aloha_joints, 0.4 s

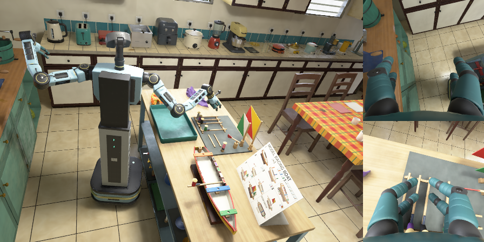R joints -44 39 77 100 -143 81 -74, 161 -774 163, 13 -59 -80, -90 -41 16, 20, tips 19 -18 131, 19 18 131, -19 18 131, -19 -18 131. L joints 100 132 -57 104 -75 93 -111, 230 613 395, 62 10 -78, 7 -99 -7, 112, tips 19 66 131, 19 -66 131, -19 -66 131, -19 66 131. Torso joints 703. Base. Camera -1474 -262 1211, 79 -12 -60, -3 -99 16
[1.737, 2.300, -0.996, 1.818, -1.304, 1.622, -1.935, 1.00, 0.019, 0.066, 0.131, 0.019, -0.066, 0.131, -0.019, -0.066, 0.131, -0.019, 0.066, 0.131, -0.760, 0.686, 1.345, 1.744, -2.492, 1.421, -1.285, 0.18, 0.019, -0.018, 0.131, 0.019, 0.018, 0.131, -0.019, 0.018, 0.131, -0.019, -0.018, 0.131, 0.703, 0.000, 0.000, 0.000]

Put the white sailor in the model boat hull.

[1.737, 2.300, -0.996, 1.818, -1.304, 1.622, -1.935, 1.00, 0.019, 0.066, 0.131, 0.019, -0.066, 0.131, -0.019, -0.066, 0.131, -0.019, 0.066, 0.131, -0.618, 0.764, 1.139, 1.582, -2.497, 1.421, -1.032, 0.18, 0.019, -0.019, 0.131, 0.019, 0.018, 0.131, -0.019, 0.018, 0.131, -0.019, -0.019, 0.131, 0.703, 0.000, 0.000, 0.000]
